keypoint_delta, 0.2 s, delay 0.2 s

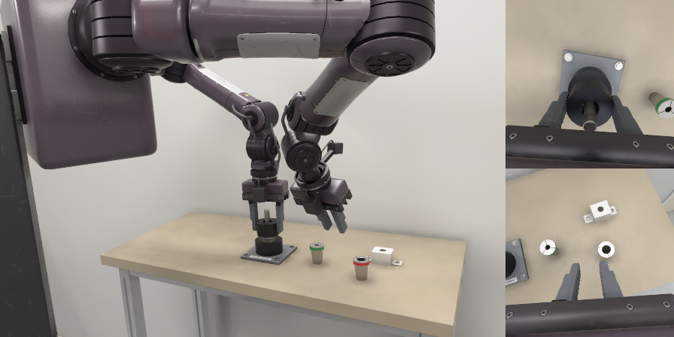R 155 302 856, 35 86 37, 73 0 -68, 27. L 15 358 1037, 0 100 0, 91 0 -42, 58. Base. Camera 434, -1 19 98, 100 7 0

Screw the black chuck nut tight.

R500500500 L501500500444500470553499533 B500500500
